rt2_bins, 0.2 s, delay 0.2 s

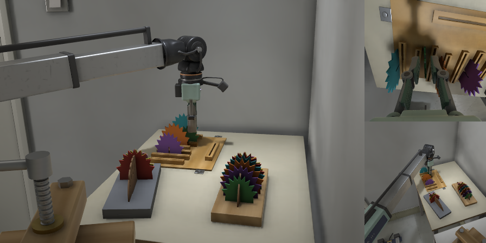R 697 -615 62, 1 1 -100, -99 -17 -1, 20. Base. Camera -369 -871 401, 93 25 -28, 25 -97 -3

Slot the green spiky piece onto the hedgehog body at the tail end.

0 128 128 128 128 128 128 252 128 128 128
